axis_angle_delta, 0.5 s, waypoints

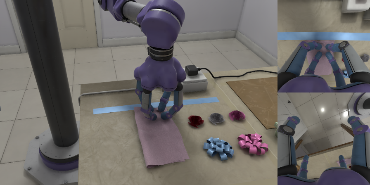R 708 -204 930, 0 0 -100, -21 98 0, 195, tips 0 -110 179, 109 0 179, 0 109 179, -109 0 179. L 629 281 758, 0 0 -100, -55 84 0, 24, tips 0 22 177, 23 0 178, 0 -21 178, -23 0 178. Camera 1118 30 1217, -76 30 -58, 36 93 0

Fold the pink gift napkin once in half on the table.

right position: 0.0 0.0 0.0
left position: 0.3 0.0 -0.4; gripper: 5.4; thumb: 0.0 1.7 0.3; index: 1.4 0.0 0.1; middle: 0.0 -1.5 0.1; ring: -1.5 0.0 0.1
